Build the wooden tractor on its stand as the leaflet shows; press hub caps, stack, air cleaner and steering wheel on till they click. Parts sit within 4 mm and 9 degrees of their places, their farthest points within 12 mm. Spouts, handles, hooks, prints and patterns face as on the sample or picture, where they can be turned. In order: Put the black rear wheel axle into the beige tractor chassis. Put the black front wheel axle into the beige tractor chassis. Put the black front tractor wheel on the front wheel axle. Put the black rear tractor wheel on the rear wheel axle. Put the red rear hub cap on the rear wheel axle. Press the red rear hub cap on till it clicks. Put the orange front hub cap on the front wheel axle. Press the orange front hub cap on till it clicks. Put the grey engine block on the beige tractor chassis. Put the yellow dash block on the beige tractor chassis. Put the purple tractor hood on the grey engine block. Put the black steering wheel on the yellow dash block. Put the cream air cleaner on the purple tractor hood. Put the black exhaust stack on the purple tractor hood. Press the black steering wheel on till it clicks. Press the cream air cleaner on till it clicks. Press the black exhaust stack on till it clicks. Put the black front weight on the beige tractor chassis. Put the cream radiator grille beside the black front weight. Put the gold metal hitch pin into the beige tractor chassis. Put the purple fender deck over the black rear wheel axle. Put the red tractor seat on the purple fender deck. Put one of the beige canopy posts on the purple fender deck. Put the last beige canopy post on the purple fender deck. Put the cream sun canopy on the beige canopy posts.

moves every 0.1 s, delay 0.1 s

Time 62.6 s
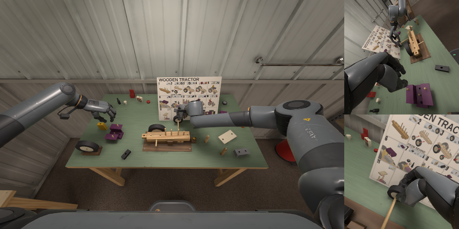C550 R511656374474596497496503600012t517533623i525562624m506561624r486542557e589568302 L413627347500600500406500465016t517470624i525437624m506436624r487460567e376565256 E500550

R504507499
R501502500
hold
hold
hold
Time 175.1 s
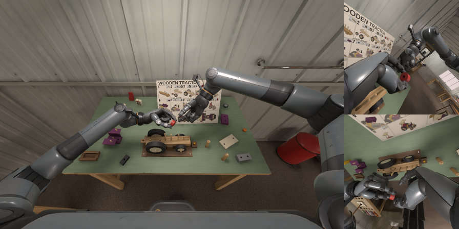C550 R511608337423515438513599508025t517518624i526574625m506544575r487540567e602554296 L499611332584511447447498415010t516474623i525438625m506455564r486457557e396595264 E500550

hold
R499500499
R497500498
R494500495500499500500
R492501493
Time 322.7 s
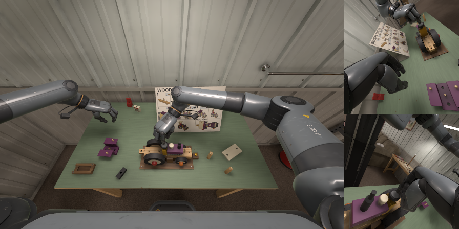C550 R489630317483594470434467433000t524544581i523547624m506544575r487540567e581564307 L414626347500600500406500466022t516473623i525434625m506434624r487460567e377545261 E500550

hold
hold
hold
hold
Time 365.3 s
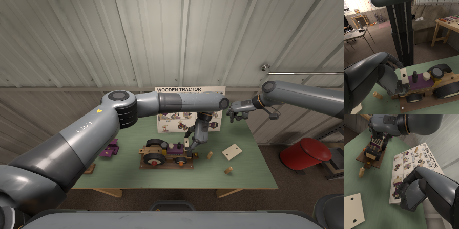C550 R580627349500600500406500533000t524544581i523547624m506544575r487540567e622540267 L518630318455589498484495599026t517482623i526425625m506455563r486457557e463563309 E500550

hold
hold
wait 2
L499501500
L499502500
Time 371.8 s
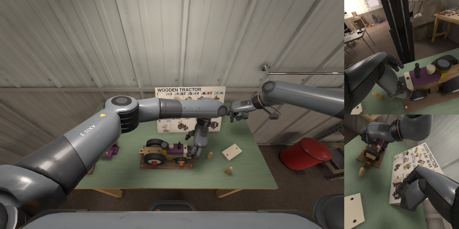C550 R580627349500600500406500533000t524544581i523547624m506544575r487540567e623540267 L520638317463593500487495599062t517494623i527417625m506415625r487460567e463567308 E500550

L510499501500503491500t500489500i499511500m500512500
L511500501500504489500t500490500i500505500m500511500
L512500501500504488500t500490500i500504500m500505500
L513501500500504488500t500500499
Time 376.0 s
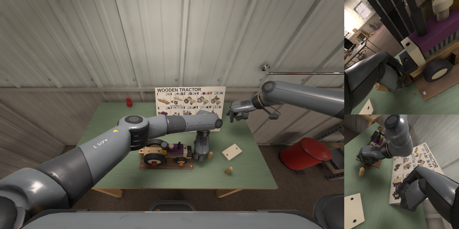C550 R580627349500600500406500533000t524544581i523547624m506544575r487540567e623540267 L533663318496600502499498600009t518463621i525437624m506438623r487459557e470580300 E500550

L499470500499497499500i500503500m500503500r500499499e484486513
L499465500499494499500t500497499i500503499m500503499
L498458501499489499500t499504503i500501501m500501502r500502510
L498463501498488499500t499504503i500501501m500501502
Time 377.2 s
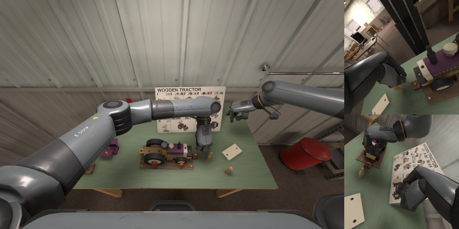C550 R580627349500600500406500533000t524544581i523547624m506544575r487540567e623540267 L532641318498600500484500599000t517459623i524446624m506448625r487460567e456571307 E500550

Lt500519503i502474504m500512481
Lt498538502i503465502m500512463r500500501
Lt501541499i503467499m500504462r500500501
Lt501531497i502474496m500496473
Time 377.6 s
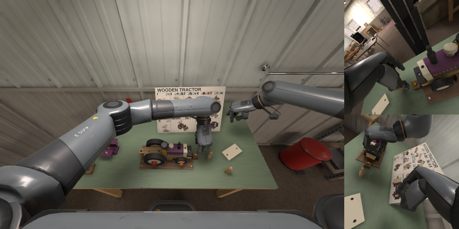C550 R580627349500600500406500533000t524544581i523547624m506544575r487540567e623540267 L532641318498600500484500599031t516486627i527415628m506462594r487460566e456571307 E500550

Lt501520496
Li501493498m500498495
hold
L500501500t500496501i500504501
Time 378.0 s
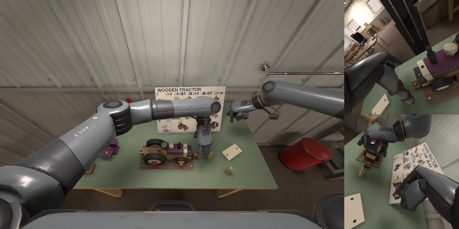C550 R580627349500600500406500533000t524544581i523547624m506544575r487540567e623540267 L532641318498600500484500599069t517511622i529395624m506457575r487460567e456571307 E500550

L501504500500499500500t500489501i499510501
L501510499500498500500i499511501
L502519498500497500500t500488500i499511500
L504525498499496501500t500488500i499511500
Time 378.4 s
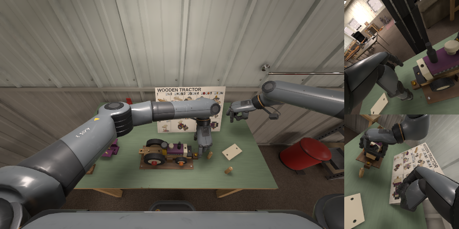C550 R580627349500600500406500533000t524544581i523547624m506544575r487540567e623540267 L533644318498600500482500598053t517501624i528406625m506457575r487460567e457572307 E500550

L504526498499496501500t500487500i499511500
L503521499500496500500t500487500i499511500
L502515499500497500500t500488500i499511500
L501508500t500491500i499512500
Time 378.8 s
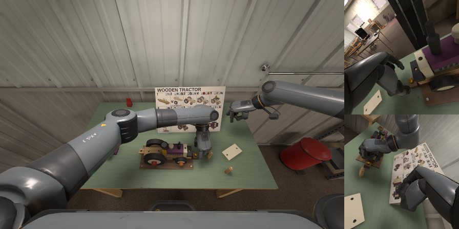C550 R579627349500600500406500533000t524544581i523547624m506544575r487540567e622540267 L534655317497600498476501597027t517483624i526423625m506457575r487460567e461578304 E500550

L500503500t500493500i500506500
Lt500503500i500503499
Lt500498499i499507498m500500499r500500499
L500500500t500498500i500501500m500499500r500501500
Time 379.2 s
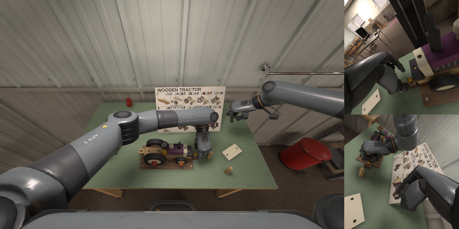C550 R580627349500600500406500533000t524544581i523547624m506544575r487540567e623540267 L534656317497600498475501597020t517480624i526430625m506457575r487460567e461578303 E500550

Lt500497500i500501500r500500499
Lt500493499i500505499m500500498r500500498
Lt500499500i500499500m500501500r500499500
Lm500500501r500500501
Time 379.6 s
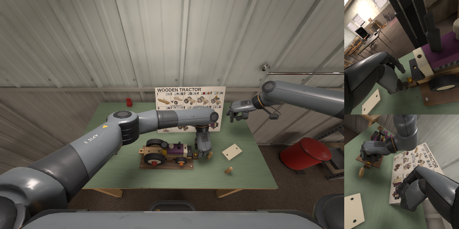C550 R580627349500600500406500533000t524544581i523547624m506544575r487540567e623540267 L534656317497600498475501597012t517474623i525435624m506456574r487460565e461578303 E500550

Lm500500501
L500502499
L499505499
L499509500
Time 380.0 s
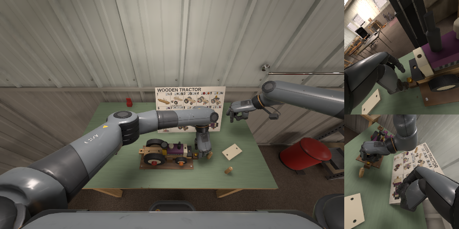C550 R580627349500600500406500533000t524544581i523547624m506544575r487540567e623540267 L534657317497600498475501597016t517476623i526431625m506456575r487460566e462579303 E500550

L499513500t500497500i500502500
L500516500t500496500
L500516500t500499500i500499500
L500512500t500499500i500500501
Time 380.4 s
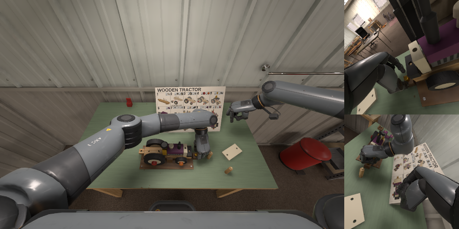C550 R580627349500600500406500533000t524544581i523547624m506544575r487540567e623540267 L534662317497600498476501597013t517473623i525433625m506456575r487460566e464581302 E500550

L500507499t500495499i500505499m500500499r500500499
L500503500t499500500i500502500m500499500r500500501
Lt500501500m500500501r500500501
Lm500500501
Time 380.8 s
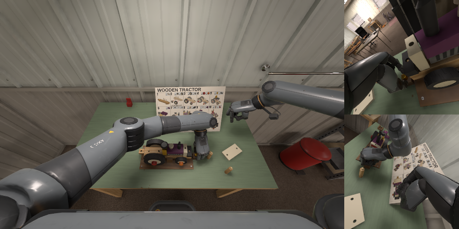C550 R580627349500600500406500533000t524544581i523547624m506544575r487540567e623540267 L534665317497600498476501597011t517473623i525434625m506456575r487460567e466582300 E500550

Lt500498500i500503500
Lt500496500i500504500
Li500505500
Lt500496500i500505500
Li500505500
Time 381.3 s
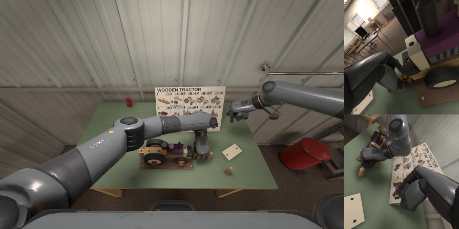C550 R580627349500600500406500533000t524544581i523547624m506544575r487540567e623540267 L534665317497600498476501597007t517470623i525437625m506456575r487460567e466582300 E500550

Lt500496500i500505500
Lt500499500i500502499
Lt501495499i500506498m500500498r500500498
Lt501491497i499510496m500500497r500500497
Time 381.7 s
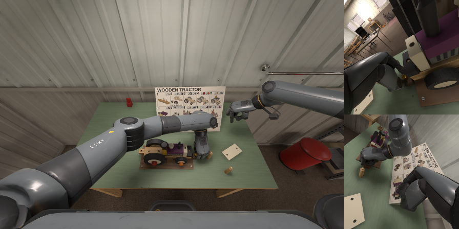C550 R580627349500600500406500533000t524544581i523547624m506544575r487540567e623540267 L534665317497600498476501597004t517468624i525440626m506456575r487460567e466582300 E500550

Lt501490496i499513495m500500497r500500497
Lt501490497m500500497r500500497
Lm500500497r500500497
Lm500500497r500500497
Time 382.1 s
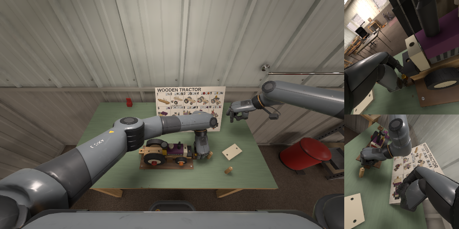C550 R580627349500600500406500533000t524544581i523547624m506544575r487540567e623540267 L534665317497600498476501597004t517468623i525440625m506456571r487460563e466582300 E500550

Lm500500497r500500497
hold
Lm500500497r500499497
hold
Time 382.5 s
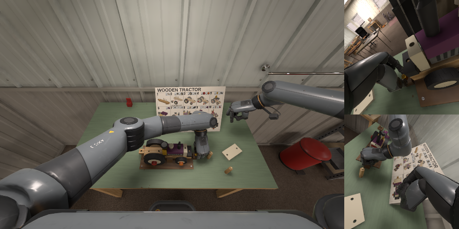C550 R580627349500600500406500533000t524544581i523547624m506544575r487540567e623540267 L534665317497600498475501597004t517468623i525440625m506456568r487460560e466582300 E500550

Lm500500497r500499498
L499499501
L499498501e500496503
L499495500m500499499r500499499
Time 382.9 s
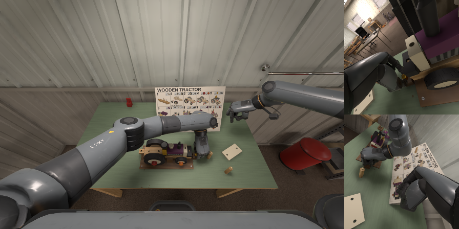C550 R580627349500600500406500533000t524544581i523547624m506544575r487540567e623540267 L534665317497600498475501597003t516468623i525440625m506456564r487459557e465582301 E500550

L500491500
L500488500t502489497i499511496
L500487499t502492498i499508498r500499500
L500485499t502496499i500504499
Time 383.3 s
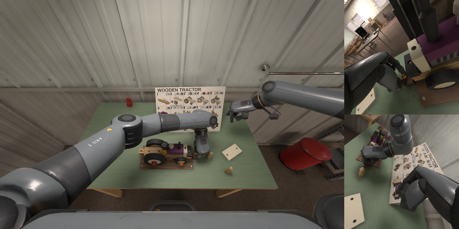C550 R580627349500600500406500533000t524544581i523547624m506544575r487540567e623540267 L534662317497600498475501597002t515467623i525442624m506455564r486458556e464580302 E500550

L499483500m500500501r500500501
L498481502500498500500m500501502r500501502
L497476505500495500500
L494467511501490499500m500500502e476485511
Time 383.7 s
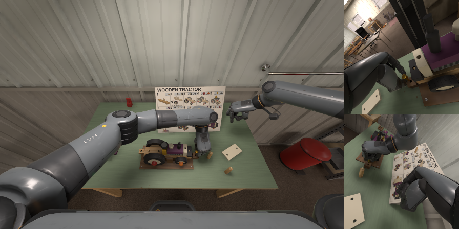C550 R580627349500600500406500533000t524544581i523547624m506544575r487540567e622540267 L533654318497600498473501596003t516467623i525441625m506456565r487458558e458577305 E500550

L490459516502486499500e468480513
L486456518502483499500r500500501e464480511
L483457517502482498500e461482507
L478463515501482498500t501494499i499507498e456484502
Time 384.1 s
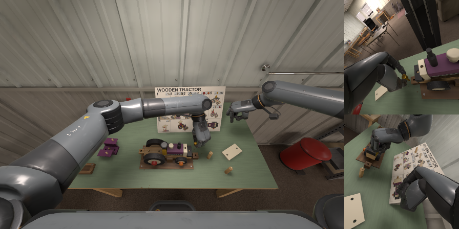C550 R580627349500600500406500533000t524544581i523547624m506544575r487540567e623540267 L529636325499600501453498588003t516467623i525441625m506455567r487458559e443568309 E500550

L471470512501482498500t501493498i499508497m500500499r500500499
L464478509502483498500t501491498i499509497m500500498r500500498
L458485506502483497500t502490497i499509497
L453493502502483497500t503489497i499510496m500500498r500499499
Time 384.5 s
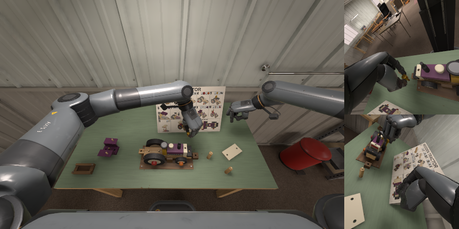C550 R579627349499600500406500533000t524544581i523547624m506544575r487540567e622540267 L516624329501600505432498573002t515467623i525442625m506455565r487458558e421564306 E500550

L449497499502482497500i499511496r500499499e440492472
L447500498502482497500e443489467
L447502498501483497500e450490464
L450506496500483498500e456489462
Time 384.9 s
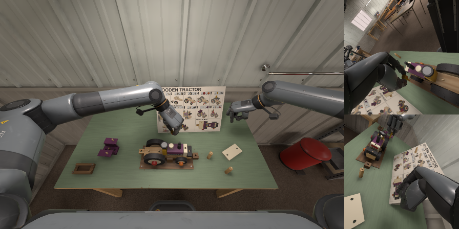C550 R580627349500600500406500533000t524544581i523547624m506544575r487540567e623540267 L497623329504600509416499555002t516467623i524442625m506455564r486457557e402561296 E500550

L453510494499483499500
L456515493498484500500
L459521491497484501500
L463527488495483502500t503490497i499510496
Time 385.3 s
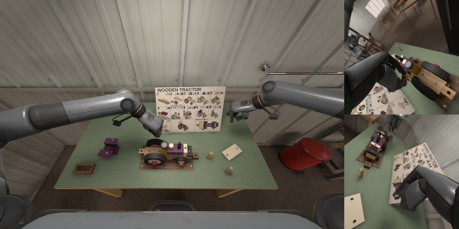C550 R580627349500600500406500533000t524544581i523547624m506544575r487540567e623540267 L476627327504599509405501532002t516467623i525442625m506455564r486457557e386557280 E500550

L467530486493484502500t502494498i499506498
L472529487493486501500t502496499i500504499m500500501r500501501
L477524490494489501500
L484516493496492500500m500500502r500501502
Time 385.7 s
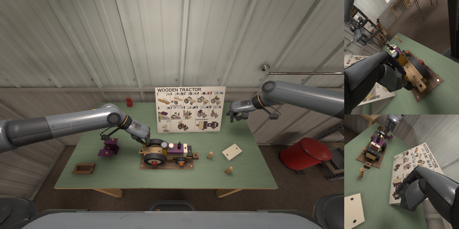C550 R580627349500600500406500533000t524544581i523547624m506544575r487540567e623540267 L461640320501600500400501507003t516467623i525441625m506455564r486458557e379556268 E500550

L491510496498495500500
hold
hold
L500499500
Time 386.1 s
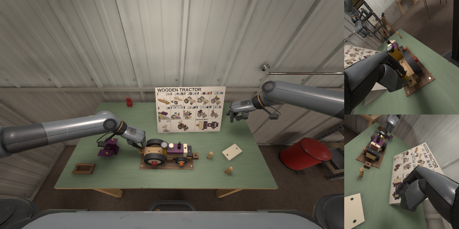C550 R580627349500600500406500533000t524544581i523547624m506544575r487540567e623540267 L457644318501600497400501501003t516468623i525441625m506455566r487458559e378556266 E500550

hold
hold
L500501500499500500500
L500502500
L501504500498500499500
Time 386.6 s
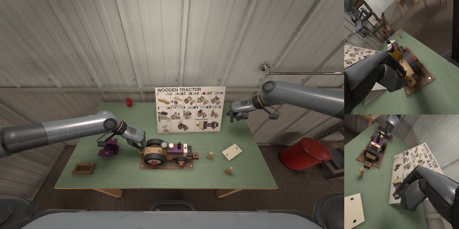C550 R580627349500600500406500533000t524544581i523547624m506544575r487540567e623540267 L457644318501600496400501501003t516468623i525441625m506455566r487458559e378556266 E500550

L501506500498500498500
L500507500
L500507500499500500500
L500507500e502502504
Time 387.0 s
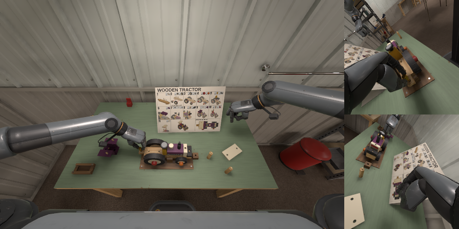C550 R580627349500600500406500533000t524544581i523547624m506544575r487540567e623540267 L457647318503600494400503501003t516468623i525441625m506455566r487458559e379559267 E500550

L500508500500500500500e502501504
L500508500
L500508500
L500507500
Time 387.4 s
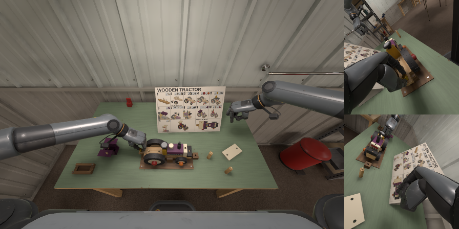C550 R580627349500600500406500533000t524544581i523547624m506544575r487540567e623540267 L457650318503600494400503501003t516468623i525441625m506455566r487458559e380559268 E500550

L500507500
L500505500
L500503500
Lt501493498i500505498
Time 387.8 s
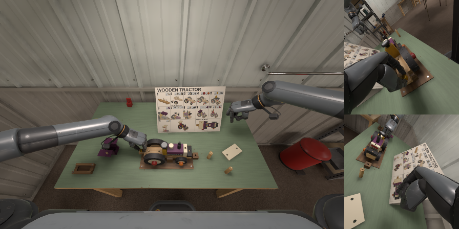C550 R580627349500600500406500533000t524544581i523547624m506544575r487540567e623540268 L457652319503600494400503501003t516468623i525442625m506455566r487458559e380561269 E500550

Lt501492498i499506498
Lt501491498i499507498m500500499r500499499
L499503500t502490497i499508497m500500498r500499498
Lt502489497i499510497
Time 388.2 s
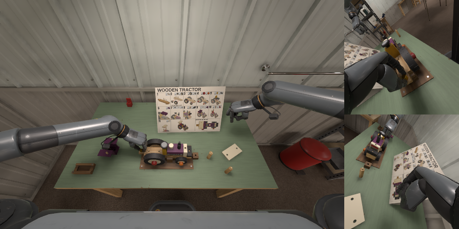C550 R580627349500600500406500533000t524544581i523547624m506544575r487540567e623540268 L458652319503600494400503501002t516467623i524442625m506455565r487458558e380561269 E500550

Lt502488496i499510496
hold
hold
Lt501494499i499505499
L499502500t500500501i500500501
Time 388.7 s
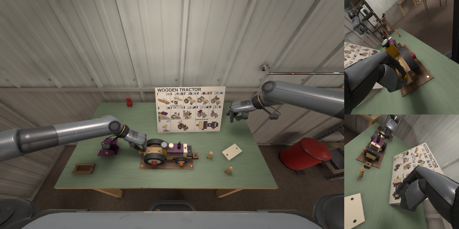C550 R580627349500600500406500533000t524544581i523547624m506544575r487540567e623540268 L457652319503600494400503501002t516467623i524442624m506455564r486457557e380561269 E500550

Lt500501500i500499500
Lt500501500i500498500
Lt500502500i500497500
L500502500t501503500i501496500
